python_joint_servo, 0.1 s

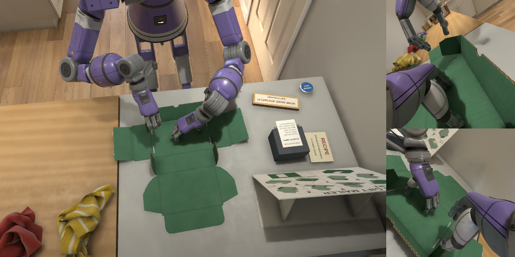R joints 49 36 -42 134 21 -93 42, 423 -99 110, 3 -2 -100, 97 24 2, 51, tips 15 14 124, 21 81 126, 4 79 125, -12 79 122. L joints 55 20 -37 91 62 -79 -49, 464 23 16, 1 -1 -100, -7 100 -1, 75, tips 16 0 124, 21 -91 125, 5 -90 124, -12 -92 122. Torso joints 445. Base. Camera 963 -50 1030, -45 9 -89, 21 98 -1
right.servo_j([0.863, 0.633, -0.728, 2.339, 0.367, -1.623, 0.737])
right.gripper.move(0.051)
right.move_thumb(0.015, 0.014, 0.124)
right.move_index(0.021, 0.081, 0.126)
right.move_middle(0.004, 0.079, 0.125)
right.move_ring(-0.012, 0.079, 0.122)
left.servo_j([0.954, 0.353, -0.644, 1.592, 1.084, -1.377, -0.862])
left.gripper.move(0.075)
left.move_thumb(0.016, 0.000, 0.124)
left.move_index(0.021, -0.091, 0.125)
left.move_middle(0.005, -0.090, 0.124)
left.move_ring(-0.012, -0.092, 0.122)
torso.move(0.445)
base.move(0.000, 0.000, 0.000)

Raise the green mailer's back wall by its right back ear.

right.servo_j([0.909, 0.702, -0.681, 2.266, 0.544, -1.480, 0.560])
right.gripper.move(0.033)
right.move_thumb(0.015, 0.024, 0.124)
right.move_index(0.021, 0.071, 0.126)
right.move_middle(0.004, 0.071, 0.125)
right.move_ring(-0.012, 0.071, 0.122)
left.servo_j([0.942, 0.348, -0.653, 1.555, 1.073, -1.356, -0.888])
left.gripper.move(0.073)
left.move_thumb(0.015, -0.004, 0.125)
left.move_middle(0.004, -0.091, 0.126)
